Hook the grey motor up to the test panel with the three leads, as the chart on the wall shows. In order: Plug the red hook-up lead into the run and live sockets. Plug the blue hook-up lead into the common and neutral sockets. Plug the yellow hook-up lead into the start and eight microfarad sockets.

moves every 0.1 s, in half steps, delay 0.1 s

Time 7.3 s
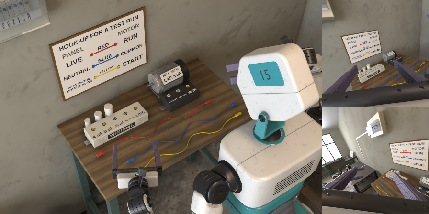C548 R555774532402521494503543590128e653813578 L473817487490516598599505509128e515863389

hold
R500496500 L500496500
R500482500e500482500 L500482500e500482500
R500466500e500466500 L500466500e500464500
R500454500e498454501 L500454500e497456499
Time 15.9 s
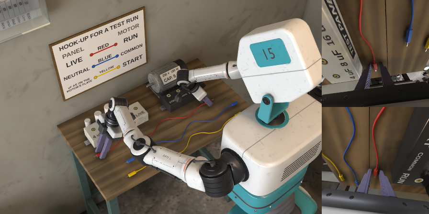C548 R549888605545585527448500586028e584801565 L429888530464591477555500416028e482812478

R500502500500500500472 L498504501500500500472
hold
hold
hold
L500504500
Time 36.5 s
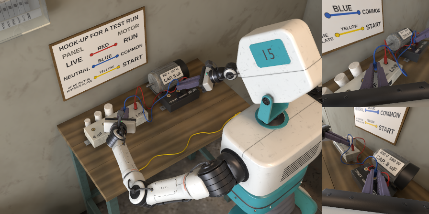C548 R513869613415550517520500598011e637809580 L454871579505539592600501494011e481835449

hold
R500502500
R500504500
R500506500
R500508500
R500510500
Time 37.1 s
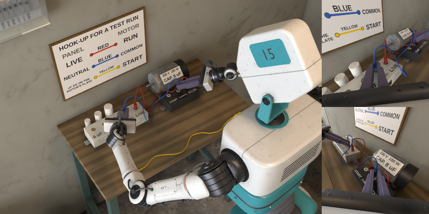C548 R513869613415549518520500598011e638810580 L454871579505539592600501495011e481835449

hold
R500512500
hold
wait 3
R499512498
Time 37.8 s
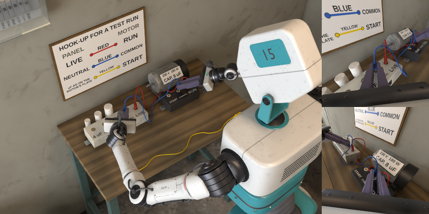C548 R513869613415549518520500598011e638810580 L454871579505539592600501495011e481835449

hold
R496512500
R497512502
R499512503
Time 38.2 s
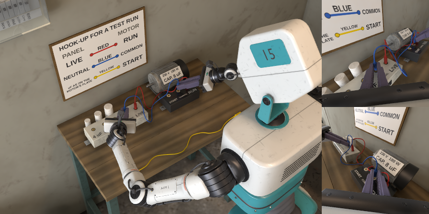C548 R513869613415549518520500598011e637810580 L454871579505539592600501495011e481835449

hold
R499510506
R500512504
R502512503
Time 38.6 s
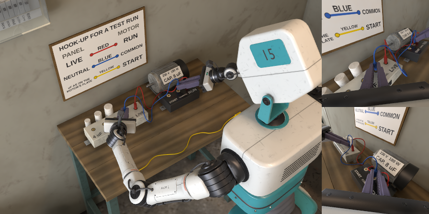C548 R513869613415549517520500598011e637810579 L454871579505539592600501495011e481835449

R505512504
R504512502
hold
R504512502
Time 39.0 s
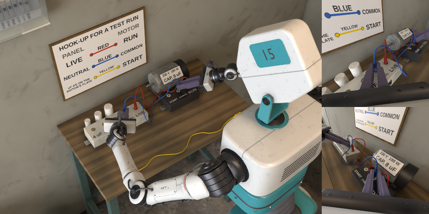C548 R513869613414549518520500598011e638810579 L454871579505539592600501495011e481835449

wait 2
R504514502
hold
R506514501
R503510501
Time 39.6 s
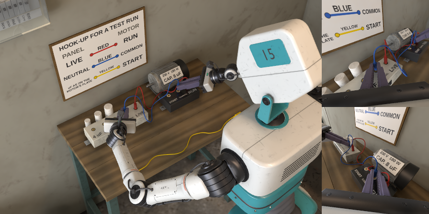C548 R513870613414549518520500598011e638810579 L454871579505539592600501495011e481835449

R503510501
R503512501499500498500
R503512501500500500500
R503512501
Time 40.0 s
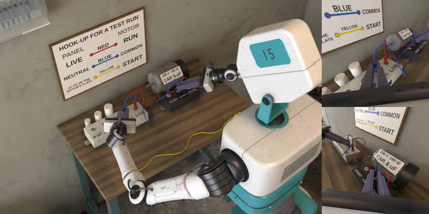C548 R513870613414548518520500598011e638811579 L454871579505539592600501495011e481835449

R503514501500500500500
hold
R501514502
R501510502499500498500
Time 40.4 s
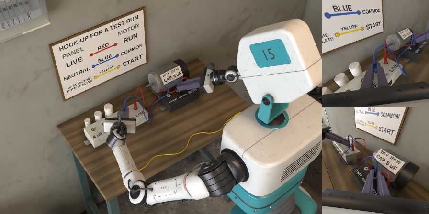C548 R513871613413547518520500598011e638812579 L454871579505539592600501495011e481835449

R501512502500500500500
hold
R501514502500500500500
hold
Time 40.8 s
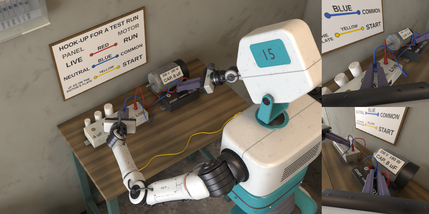C548 R513871613413546518520500598011e639814578 L454871579505539592600501495011e481835449

R500514500
R500512500
R498502501500500500500 L498502501500500500500
hold
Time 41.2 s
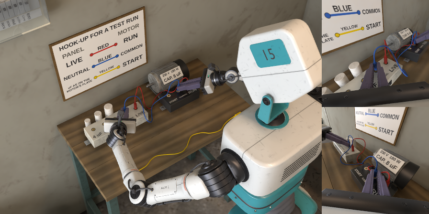C548 R513871613413545518520500598011e639814578 L454871579505539592600501495011e481835449

hold
hold
hold
R498514501497500492500 L500514500497500499500
R498524501497500483500 L499526498494498499500
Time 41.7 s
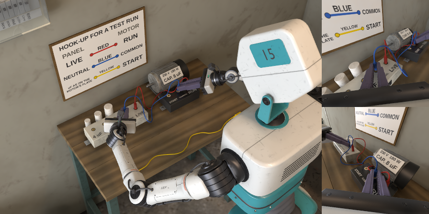C548 R513871613413545518520500598011e638813578 L454871579505539592600501494011e481835449

R500538500498500485500 L499538498
R503548501 L500546496493500500500
R503550501497500492500 L500550496
R504544500 L500544496
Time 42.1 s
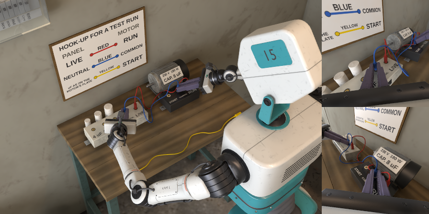C548 R513872613415549518520500598011e636812579 L454873579504538592600501495011e482836450

hold
R504542500 L500542496
R503530501 L499530498
R503518501497498492500 L499518498
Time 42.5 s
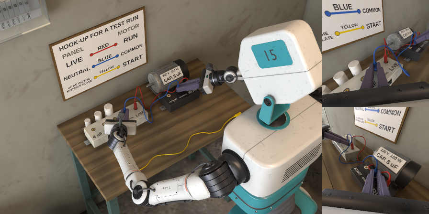C548 R513872613415549518521499598011e636812579 L454873579504537593600501495011e482836450

R503514501 L499514498493500500500
hold
hold
R501506502498500497500 L499504498497500499500
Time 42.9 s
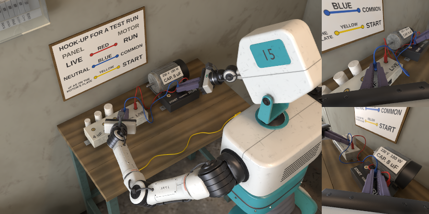C548 R513872613415550517520500598011e636811579 L454873579504539592600500495011e481836449

R500498500499500498500 L500498500500500500500
R500496500 L500496500
R500496500500500500500
hold
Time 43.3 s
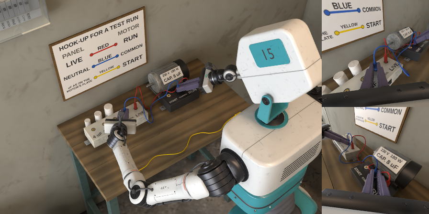C548 R513872613415551517520500598011e637811579 L454873579504539592600500495011e481835449

hold
R500496500500500500513 L500496500500500500513
hold
hold
R500496500
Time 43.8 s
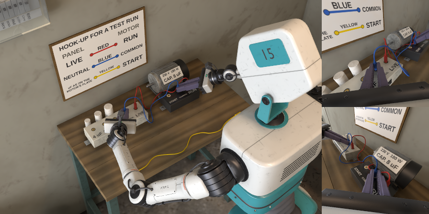C548 R513872613415550517520500598024e637811579 L454873579504540592600500495011e481835449

L500498500
hold
R502502499 L501502497
R511494495 L501494487
R524484492 L502488473500502500500
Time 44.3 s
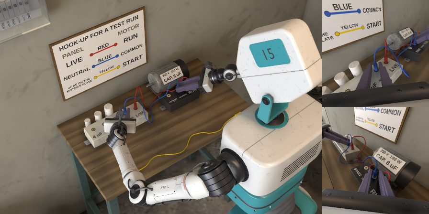C548 R513872613415550517520500598024e638810579 L454872579504539592600500495024e480835448

R538478488501498494500 L504482457495504503500
R547476480501496487500 L507478446488506507500
R550476474503492479500e538460504 L511478441480510510500
R550480471505488471500e528452506 L512480440475514513500
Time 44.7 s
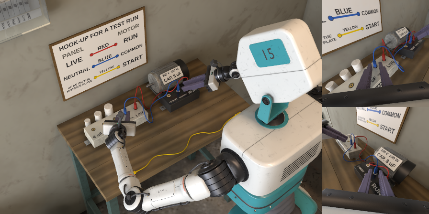C548 R522866610419556516518498598024e647804580 L455867569505545589600504492024e474829436

R550486471506486468500 L514484439472516515500
R549488469505486466512 L515488441469516515512
R546492469505486466500 L514490444469516515500
R545494470505486466500 L514492447470516516500
